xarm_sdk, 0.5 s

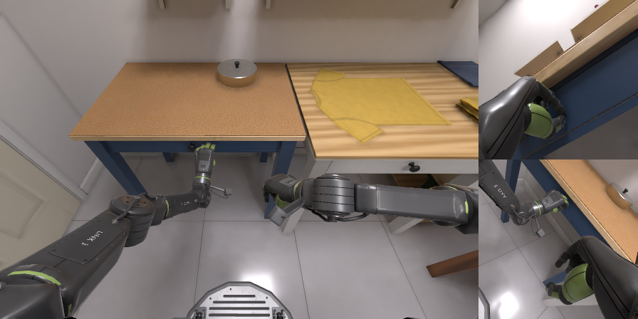R 355 -91 803, -4 7 -100, 89 46 0, 18, tips 15 24 124, 15 70 125, 6 43 74, -10 40 66, -22 39 60. L 663 107 710, 95 -9 -31, -31 3 -95, 0, tips 13 -39 123, 19 -51 124, 6 -44 69, -10 -41 61, -22 -40 55. Base. Head 0 50. Camera 99 -1 1309, 64 0 -77, 0 -100 0
right.set_servo_cartesian([355.3, -90.7, 802.6, -179.9, -4.9, 117.5])
right.set_gripper_position(157)
right.move_thumb(15.4, 23.7, 124.4)
right.move_index(15.2, 69.7, 125.2)
right.move_middle(6.1, 43.3, 74.1)
right.move_ring(-10.1, 40.3, 65.9)
right.move_little(-21.7, 39.4, 59.6)
left.set_servo_cartesian([663.3, 107.4, 709.6, -108.3, 0.1, -95.4])
left.set_gripper_position(0)
left.move_thumb(13.0, -39.0, 122.6)
left.move_index(19.3, -51.1, 124.0)
left.move_middle(6.1, -43.9, 68.6)
left.move_ring(-9.5, -41.3, 60.8)
left.move_little(-21.7, -40.4, 55.4)
base.move(0.0, 0.0, 0.0)
head.move(0.1, 50.0)

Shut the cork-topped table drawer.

right.set_servo_cartesian([355.0, -90.7, 802.7, -179.9, -4.8, 117.5])
right.set_gripper_position(156)
right.move_thumb(15.4, 23.8, 124.4)
right.move_index(15.3, 69.8, 125.1)
right.move_middle(6.2, 43.5, 73.6)
right.move_ring(-10.2, 41.1, 65.3)
right.move_little(-21.2, 39.7, 58.9)
left.set_servo_cartesian([672.6, 107.1, 709.6, -107.6, -0.2, -95.5])
left.move_thumb(14.3, -50.8, 117.8)
left.move_index(21.7, -42.6, 120.8)
left.move_middle(6.1, -43.9, 65.6)
left.move_ring(-10.5, -41.3, 57.8)
left.move_little(-21.2, -40.6, 52.5)
